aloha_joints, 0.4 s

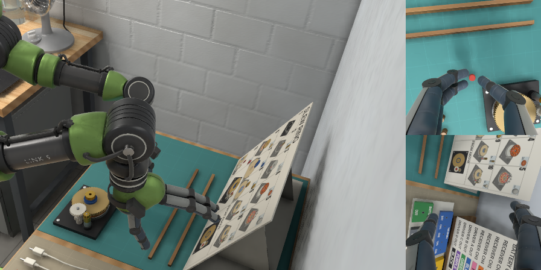R joints -17 20 88 0 -109 0, 639 -47 227, 59 19 -78, 75 23 62, 126, tips 0 -75 146, 12 74 147, -12 74 147. L joints 9 0 82 43 -91 54, 482 190 46, 25 -11 -96, -31 -95 3, 16, tips 0 17 145, 12 -16 146, -12 -16 146. Torso joints 831. Camera 736 -551 854, -11 77 -62, 97 23 11
[0.162, 0.000, 1.428, 0.751, -1.590, 0.945, 0.13, 0.000, 0.017, 0.145, 0.012, -0.016, 0.146, -0.012, -0.016, 0.146, -0.298, 0.341, 1.534, 0.004, -1.898, -0.008, 1.00, 0.000, -0.075, 0.146, 0.012, 0.074, 0.147, -0.012, 0.074, 0.147, 0.831]

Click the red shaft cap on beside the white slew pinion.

[0.083, 0.131, 1.285, 0.651, -1.663, 1.204, 0.15, 0.000, 0.019, 0.145, 0.012, -0.017, 0.146, -0.012, -0.017, 0.146, -0.299, 0.339, 1.537, 0.004, -1.899, -0.008, 1.00, 0.000, -0.075, 0.146, 0.012, 0.074, 0.147, -0.012, 0.074, 0.147, 0.831]
